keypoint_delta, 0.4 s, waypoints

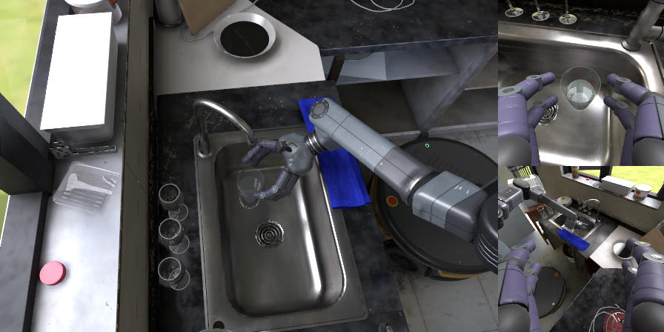R 487 348 932, -52 56 -64, -77 1 64, 151, tips 22 -87 176, 22 87 176, -22 87 176, -22 -87 176. L 40 889 414, -74 64 -21, -27 0 96, 88, tips 22 53 176, 22 -54 176, -22 -53 176, -22 53 176. Camera 1590, 2 89 45, 100 -2 0

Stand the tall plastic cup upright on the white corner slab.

R500500500 L486547496499500505501501496t500500500i500500500m500500500r500500500
